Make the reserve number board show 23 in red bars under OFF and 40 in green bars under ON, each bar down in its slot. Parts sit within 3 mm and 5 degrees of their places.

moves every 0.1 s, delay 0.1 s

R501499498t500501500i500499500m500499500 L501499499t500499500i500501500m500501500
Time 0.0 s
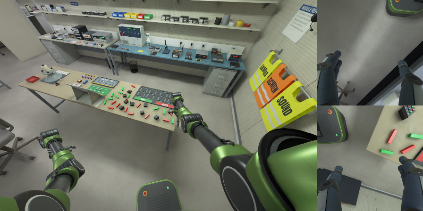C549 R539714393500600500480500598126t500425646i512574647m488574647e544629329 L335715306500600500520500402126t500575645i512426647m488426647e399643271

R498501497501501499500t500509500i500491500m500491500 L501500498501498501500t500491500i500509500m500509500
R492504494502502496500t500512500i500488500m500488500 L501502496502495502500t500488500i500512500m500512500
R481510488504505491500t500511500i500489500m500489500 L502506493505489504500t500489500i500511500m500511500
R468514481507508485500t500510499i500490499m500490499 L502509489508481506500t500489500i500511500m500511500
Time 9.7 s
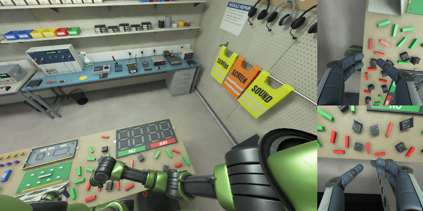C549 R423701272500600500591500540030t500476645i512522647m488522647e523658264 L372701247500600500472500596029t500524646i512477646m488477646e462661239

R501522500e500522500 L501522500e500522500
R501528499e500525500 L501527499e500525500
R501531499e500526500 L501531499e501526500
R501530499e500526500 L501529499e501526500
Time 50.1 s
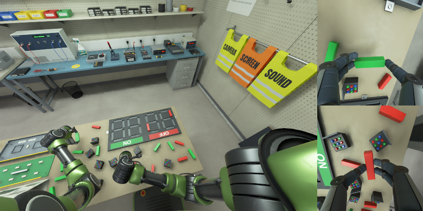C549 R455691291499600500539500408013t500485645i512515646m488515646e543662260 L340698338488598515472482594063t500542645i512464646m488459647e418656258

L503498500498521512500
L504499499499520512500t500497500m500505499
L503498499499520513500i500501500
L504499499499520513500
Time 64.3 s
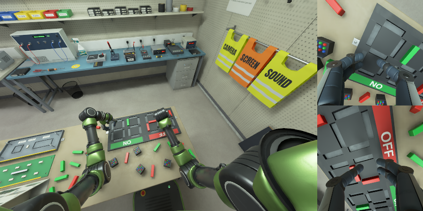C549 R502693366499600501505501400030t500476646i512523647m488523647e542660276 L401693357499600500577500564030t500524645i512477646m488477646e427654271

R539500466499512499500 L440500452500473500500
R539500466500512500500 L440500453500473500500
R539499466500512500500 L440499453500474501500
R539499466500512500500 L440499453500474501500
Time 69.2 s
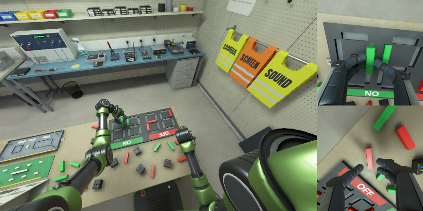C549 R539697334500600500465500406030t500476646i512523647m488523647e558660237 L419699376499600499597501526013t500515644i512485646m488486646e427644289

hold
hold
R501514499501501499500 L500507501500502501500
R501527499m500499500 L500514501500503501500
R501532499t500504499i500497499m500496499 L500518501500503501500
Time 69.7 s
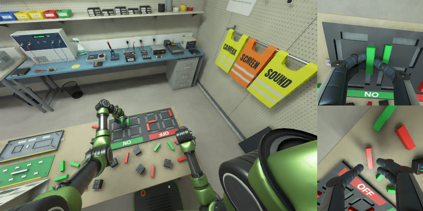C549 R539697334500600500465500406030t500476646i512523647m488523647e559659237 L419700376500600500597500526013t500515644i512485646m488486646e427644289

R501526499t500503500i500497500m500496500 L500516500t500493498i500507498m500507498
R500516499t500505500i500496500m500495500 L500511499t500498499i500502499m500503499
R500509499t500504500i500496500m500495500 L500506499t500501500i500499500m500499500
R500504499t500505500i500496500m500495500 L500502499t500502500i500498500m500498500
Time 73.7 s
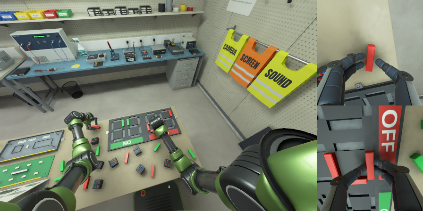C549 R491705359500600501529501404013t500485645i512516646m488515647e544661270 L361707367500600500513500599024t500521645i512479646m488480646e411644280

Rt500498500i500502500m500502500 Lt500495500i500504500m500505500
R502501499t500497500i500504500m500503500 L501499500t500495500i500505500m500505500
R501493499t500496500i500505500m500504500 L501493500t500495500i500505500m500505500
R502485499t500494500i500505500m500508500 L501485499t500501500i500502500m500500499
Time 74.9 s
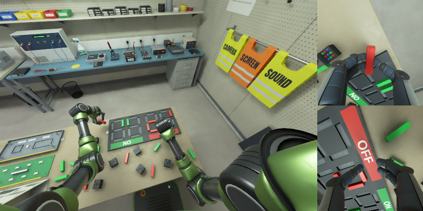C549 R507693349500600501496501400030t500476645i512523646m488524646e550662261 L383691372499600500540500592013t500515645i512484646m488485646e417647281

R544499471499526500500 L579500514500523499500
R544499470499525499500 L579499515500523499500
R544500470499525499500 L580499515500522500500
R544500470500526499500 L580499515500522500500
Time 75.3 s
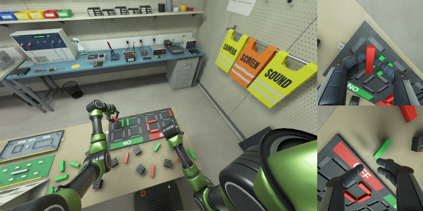C549 R520693340500600501469500405030t500476645i512523646m488524646e556662251 L407691377500600500560500580013t500515645i512484646m488485646e426648283

R544500471500526500500 L579499514500522500500
R544500471500526500500 L579499514500523499500
R544500471500526499500 L579500514500523499500
R544500470500526499500 L578502514500523499500
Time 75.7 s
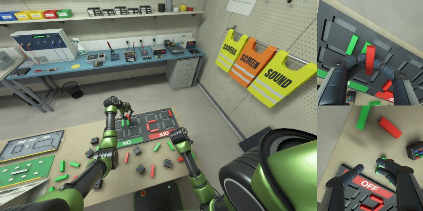C549 R537693329500600501439500421030t500476645i512523646m488524646e560660240 L437691383500600500581500558013t500515645i512484646m488485646e435647287

R544501470500525499500 L573506514500522499500
R543502471500525500500 L566510512500522499500
R539505473500523500500 L553515509500518499500
R534507477500521499500 L540518506501514500500
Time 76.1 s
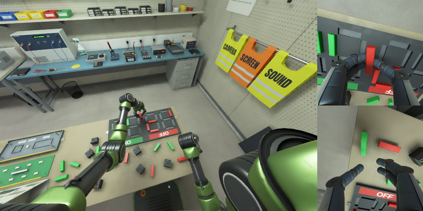C549 R552693320500600501418500443030t500476645i512523646m488524646e560657229 L461693388500600500594500535013t500515645i512484646m488485646e443641295

R523509483499514499500 L524517503
R514509489499508499500 L512514501
R506507495 L504508500
hold
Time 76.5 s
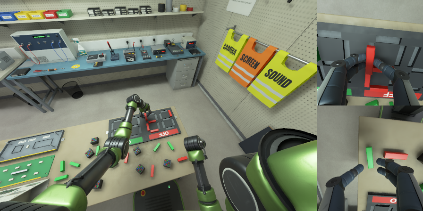C549 R560697314500600500410500457030t500476645i512523646m488524646e557655223 L470699390500600500597500526013t500515645i512484646m488485646e447638299

hold
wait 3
R499499499
R498499499 L499500499
hold
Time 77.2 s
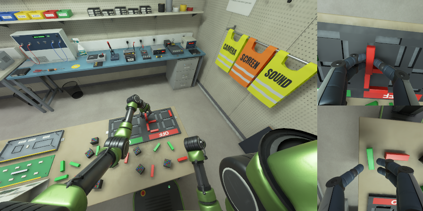C549 R561697314501600500410500457030t500476645i512523646m488524646e557655222 L470700390500600500597500526013t500515645i512484646m488485646e447638299

hold
hold
R499506498t500502500i500497500m500497500 L499506499500501500500
R499513497501499501500i500499500m500499500 L499513499500502500500
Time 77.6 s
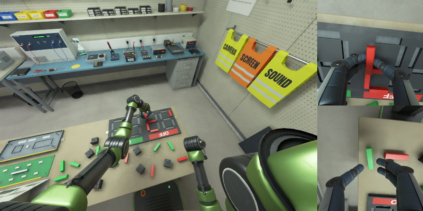C549 R560697314501600500410501457030t500476645i512523646m488524646e557655222 L470700390500600500597500526013t500515645i512484646m488485646e447638299

R499520497t500506498i500496499m500496499 L499517499
R500522498t500501500i500499500m500500501 L499515499t500492497i500507497m500507498
R500521498t500504499i500496499m500497500 L499510499t500497499i500502499m500502499
R500519499t500500502i500498501m500499501 L499506499t500501500i500499500m500499500
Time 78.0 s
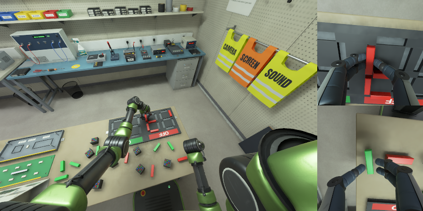C549 R560704314500600500410500456024t500480644i512520646m488521646e557654221 L470705390500600500597500524013t500515645i512484646m488484646e447637300

R499513499t500502501i500497501m500496500 L500503499t500502500i500498500m500498500
R499509499t500503501i500497501m500496500 L500500499t500503500i500497500m500497500
Rt500505500i500495500m500495500 L500493499t500504500i500496500m500496500
R500500499t500505500i500495500m500496500 L498485498t500507500i500495500m500495500
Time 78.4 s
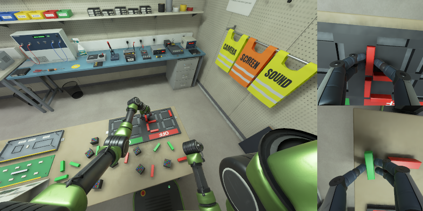C549 R560708314500600500410500456018t500483646i512517647m488518646e558654220 L470707390500600500597500524019t500518645i512482646m488482646e447637300

R500494499t500500499i500499500m500496500 L492474492500498500500
R500487499t500503499i500497499m500498500 L483468486500496500500m500497500
R499474499500501500500t500508497i500494497m500495498 L473470477500493500500
R496462500501504500500t500513495i500491496m500493497 L466477471500491500500
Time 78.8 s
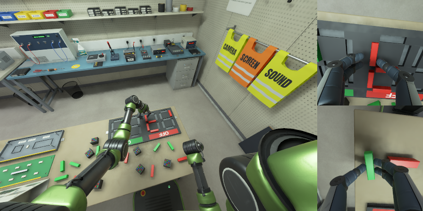C549 R560706314500600500410500456015t500483645i512515647m488516647e557654220 L466698388500600500596500527029t500524645i512478646m488478646e446640297

R485458504504512501500i500491496m500492496 L461485467499490500500
R474461508508522502500i500490497m500491497 L458490466499489500500
R463469511515528506500 L458495466499489500500
R456477513522531510500 L458498466500489500500
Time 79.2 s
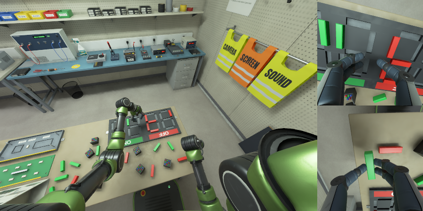C549 R556694315499600505405501467013t500485645i512515646m488516646e560655224 L455693378500600500593500537030t500524645i512477646m488477646e442648286

R452483514525531516500 L458499465500489500500
R451487514525530521500 L458499465500489500500
R451490515522529527500 L458499465500488500500
R452493515518529530500 L458499465499488500500
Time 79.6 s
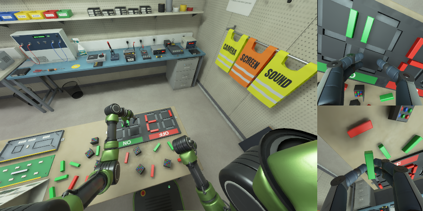C549 R538687321488592537401485505013t500485645i512515647m488516647e567656229 L439693365500600501586499550030t500524645i512477646m488477646e438654274

R452495516512529533500 L458500466499489500500
R451496516507530535500 L458500466499489500500
R451498517501530535500 L458500466500489501500
R451499517496531535500 L458499465500489501500
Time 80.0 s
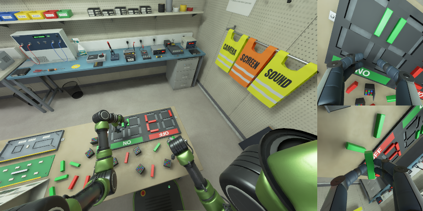C549 R521685327472578556421448533013t500485645i512515647m488516647e569657232 L425693354501600500579499562030t500524645i512477646m488477646e435658264

R451499518491531534500 L458499465500489501500
R450499518488532533500 L458499465500489500500
R450499518484532531500 L459500466499489500500
R450499518480532529500 L459500465499489500500
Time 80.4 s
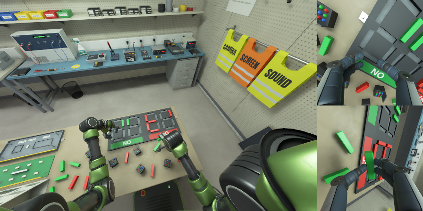C549 R506685332465572560457430558013t500485645i512515647m488516647e564660241 L412693343500600501571499570030t500524645i512477646m488477646e435660255

R450499519476531525500 L459499466499489500500
R450500520473531521500 L458499465500489501500
R449501520469530515500 L458499466500489501500
R449503520467529510500 L458500465500488501500
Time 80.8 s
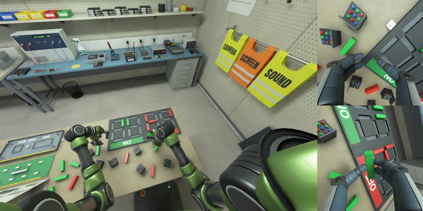C549 R488685338465576555504443582013t500485645i512515647m488516647e554662255 L398693332501600500561499579030t500524645i512477646m488477646e434661250

R449504520465529503500 L459500465500488500500
R449505520465529497500 L459500465499489500500
R449505520467531495500 L459499466499489500500
R449506519471534494500 L459499466499489501500
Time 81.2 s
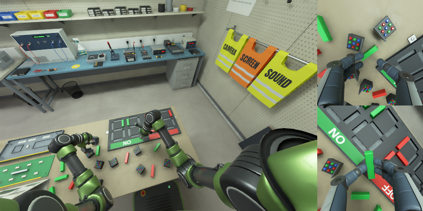C549 R471687345476592531537479590013t500485645i512515647m488516647e539659277 L384693320501600501550499587030t500524645i512477646m488477646e434661246

R450508519476538493500 L459499466500489501500
R450510518481540492500 L459499465500489501500
R451511518486542493500 L459500465500489500500
R452513517490542494500 L460502466499489500500
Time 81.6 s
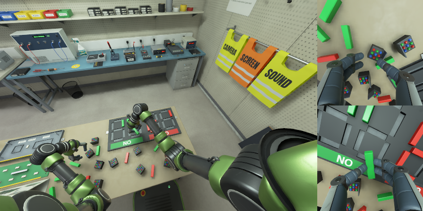C549 R451691351495600505576501565013t500485645i512515647m488516647e524651293 L368693306501600501537499593030t500524645i512477646m488477646e431661245

R459517515495537496500 L464504469499489501500
R467519512498528498500 L469507473499491501500
R480519508501517500500 L479509481500494501500
R491515505 L488509488
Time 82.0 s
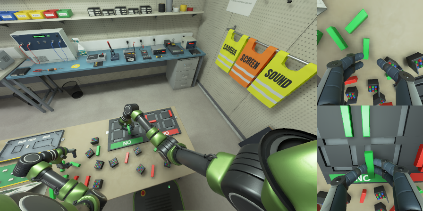C549 R438696356501600498595500530013t500485645i512515647m488516647e514644299 L356695296501600500525500597030t500524645i512477646m488477646e428660244

R498510501
Rt500510497i500489496m500490496 L499502498
hold
hold
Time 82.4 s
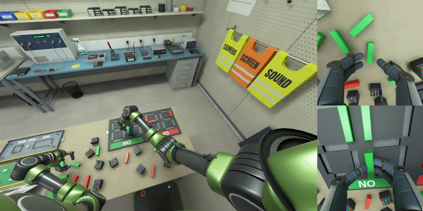C549 R436700357500600499597500526013t500485645i512515647m488515646e513643299 L353697294500600500524500597030t500524645i512477646m488477646e426660244

hold
hold
hold
R502499500
L502499500
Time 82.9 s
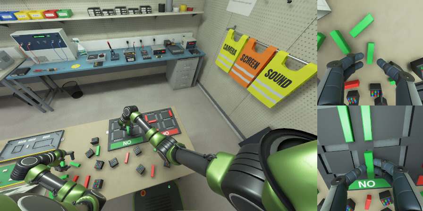C549 R436700357500600500597500526013t500484646i512514647m488515646e513643299 L353697294500600500524500597030t500524645i512477646m488477646e427660244

hold
R502499499
hold
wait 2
R501504499500501501500 L501513499500499500500
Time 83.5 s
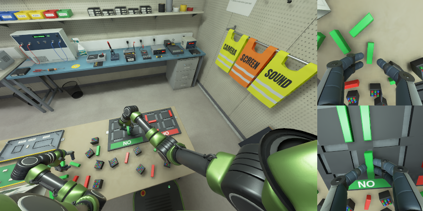C549 R436700357500600500597500526013t500484646i512514647m488515646e513643299 L353697294500600500524500597030t500524645i512477646m488477646e427660244

R502509499499502501500 L501525499t500498500i500502500m500502500
R502513499499502501500i500491496m500492497 L501531499t500497499
R501514499t500509497i500493497m500494498 L501525499500499501500t500498500i500503500m500503500
R501510499t500503499i500498499m500498499 L501516499t500496500i500505500m500505500
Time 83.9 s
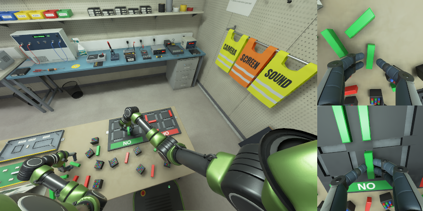C549 R436703357499600499597501525013t500484646i512514647m488515646e514643299 L353704294501600500523500597027t500523645i512478646m488478646e428660243

R501507499t500499500i500501500m500501500 L501509499t500497501
Rt500498500i500502500m500502500 Lt500496500i500505500m500505500
R501500498t500496500i500503500m500503500 L501500499t500496500i500505500m500505500
R501493499t500496500i500504500m500504500 L501494499t500495500i500505500m500505500
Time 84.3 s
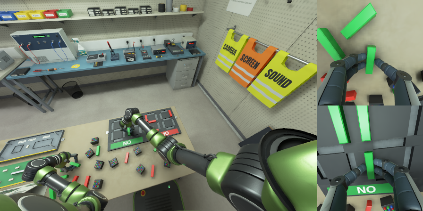C549 R436706357499600499597501524017t500483646i512516647m488516646e513643299 L353708294500600500522500598019t500519645i512483646m488483646e429661243

R501484498t500494500i500507500m500506500 L501486500500501500500t500501500i500505500m500505500
R502475491501501500500i500505500 L502471501500503500500t500498499i500502499m500502499
R503470481501503500500 L504460505500506500500t500493497i500505498m500505498
R504473469500504500500 L512456518500512500500t500487495i500506497m500506497
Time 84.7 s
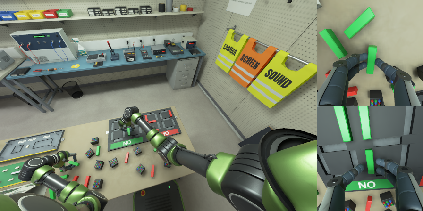C549 R436702356499600499597501524028t500477646i512522647m488522646e514644298 L354705294500600500523500597016t500519646i512486647m488486647e428661243

R505478461500504500500 L522461534500517500500i500507497m500507497
R505486456500504500500 L530474549500521500500i500509497m500509497
R505491454500504500500 L535487557500523500500
R505495454500505500500 L537495560500524499500
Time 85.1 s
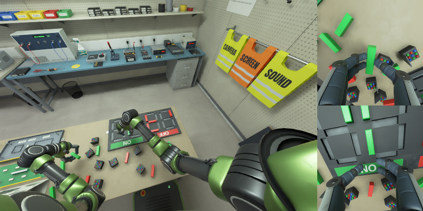C549 R438694343499600500598501519030t500476646i512523647m488523646e518650290 L360691307499600500543501590013t500516644i512486647m488486647e425660247

R505497453499505499500 L538498561500524499500
R505498453499505499500 L537499561501523499500
R505499453500504500500 L538499561501523500500
R505501453500505500500 L537499561501523500500
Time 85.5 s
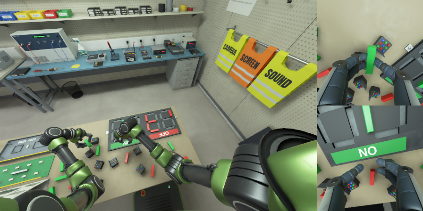C549 R439693327500600499599500513030t500476646i512523647m488523646e524655280 L372691328500600499566501575013t500516645i512486647m488486647e422657256

R505502453500504500500 L538498561501524500500
R505505456500505499500 L538498561501524500500
R504508461500504500500 L537499561501523500500
R503510472500503500500 L536502559501523500500
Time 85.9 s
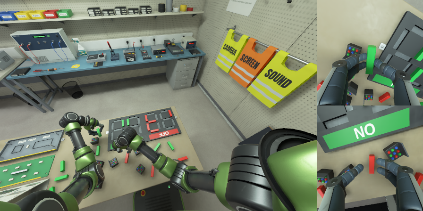C549 R441693313500600500600500509030t500476646i512523647m488523646e530659271 L383691347500600499582501557013t500516645i512486647m488486647e420653269

R503509482 L533506554500522499500
R502506492 L527514542500519499500
L519520529501514500500
L511521515501508500500
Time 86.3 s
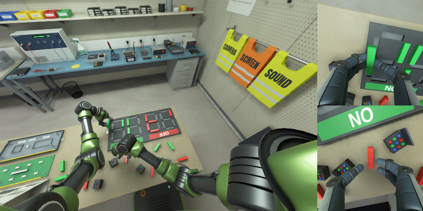C549 R441697305500600500600500506030t500476646i512523647m488523646e534660267 L395694367500600499595500531013t500516644i512486647m488486647e418645284

L506516507
L502509502
hold
L501500499
